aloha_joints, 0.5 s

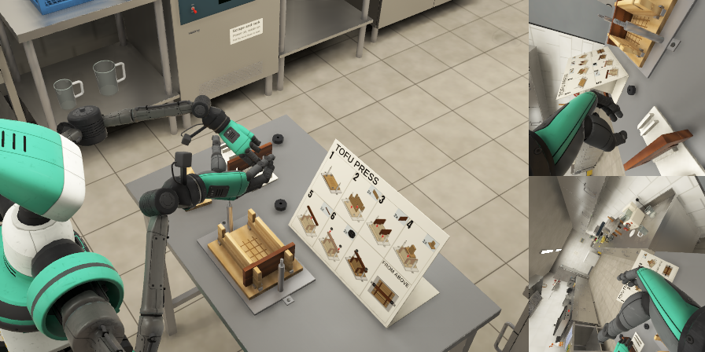R joints 19 101 46 124 -96 64 -37, 444 -255 546, 74 67 -4, 64 -72 -26, 96, tips 15 -12 123, 21 106 124, 4 106 125, -13 107 122, -28 104 102. L joints 87 34 -70 70 96 -52 -75, 697 104 115, 57 -2 -82, 0 100 -2, 25, tips 15 -27 125, 24 -67 125, 7 -67 125, -10 -40 66, -22 -39 59. Torso joints 216. Base. Camera -52 -1056 1409, 40 59 -70, 83 -56 1
[1.522, 0.601, -1.224, 1.219, 1.680, -0.912, -1.304, 0.26, 0.015, -0.027, 0.125, 0.024, -0.067, 0.125, 0.007, -0.067, 0.125, -0.010, -0.040, 0.066, -0.022, -0.039, 0.059, 0.336, 1.767, 0.800, 2.163, -1.667, 1.125, -0.640, 1.00, 0.015, -0.012, 0.123, 0.021, 0.106, 0.124, 0.004, 0.106, 0.125, -0.013, 0.107, 0.122, -0.028, 0.104, 0.102, 0.216, 0.000, 0.000, 0.000]

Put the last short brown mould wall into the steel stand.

[1.512, 0.581, -1.155, 1.019, 1.749, -0.987, -1.515, 0.26, 0.015, -0.027, 0.125, 0.024, -0.067, 0.125, 0.007, -0.067, 0.125, -0.010, -0.040, 0.066, -0.021, -0.039, 0.059, 0.337, 1.766, 0.800, 2.163, -1.668, 1.126, -0.641, 1.00, 0.015, -0.012, 0.123, 0.021, 0.106, 0.124, 0.004, 0.106, 0.125, -0.013, 0.107, 0.122, -0.028, 0.104, 0.102, 0.216, 0.000, 0.000, 0.000]
